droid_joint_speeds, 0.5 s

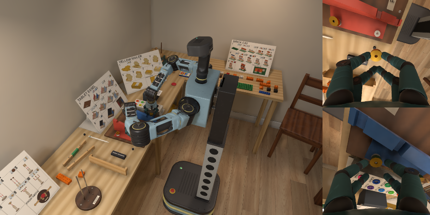R joints 83 28 -110 106 68 -82 55, 419 -117 52, 12 -23 -97, 88 48 0, 33, tips 18 -25 131, 19 25 131, -19 25 131, -19 -25 131. L joints 102 62 -114 122 88 -76 74, 399 229 141, -1 0 -100, -97 -26 1, 19, tips 19 17 130, 19 -18 130, -19 -3 130, -19 6 130. Torso joints 712. Base. Camera -121 1133 1212, 27 -73 -64, -94 -35 1

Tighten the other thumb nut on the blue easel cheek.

[0.00, -0.01, 0.01, -0.01, 0.01, -0.01, 0.03, 0.81, 0.000, 0.003, 0.000, 0.000, -0.015, 0.000, 0.000, -0.013, 0.000, 0.000, 0.014, -0.001, 0.00, 0.00, 0.00, 0.00, 0.00, 0.00, 0.00, 0.96, 0.000, 0.000, 0.000, 0.000, 0.000, -0.002, 0.000, 0.000, 0.000, 0.000, 0.000, 0.000, 0.000, 0.000, 0.000, 0.000]
